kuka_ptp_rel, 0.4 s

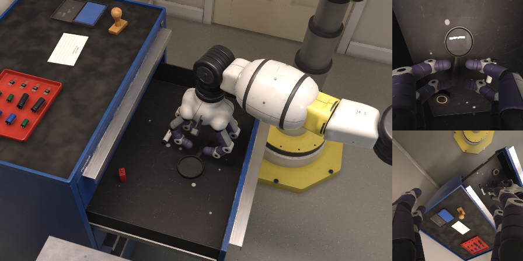R joints 131 38 -112 110 -58 85 153, 581 -227 1083, 0 0 -100, -3 100 0, 202, tips 29 -117 235, 29 116 235, -29 116 235, -29 -116 235. L joints 70 30 -86 99 -110 85 13, 665 143 642, 3 -3 -100, 55 -83 4, 35, tips 29 32 214, 29 -29 210, -29 -29 209, -29 28 209. Torso joints 557. Camera 1182 769 1740, -38 -49 -79, -82 57 5

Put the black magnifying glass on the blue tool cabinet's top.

L: PTP_REL {A1 0.11, A2 -0.51, A3 -1.01, A4 0.31, A5 0.23, A6 0.50, A7 -4.01}
L: GRIP(35.7)
L: SET_thumb({thumb_x 0.0, thumb_y -0.5, thumb_z -5.1})
L: SET_index({index_x 0.0, index_y -11.4, index_z 4.8})
L: SET_middle({middle_x 0.0, middle_y -10.5, middle_z 4.8})
L: SET_ring({ring_x 0.0, ring_y 11.2, ring_z 4.8})
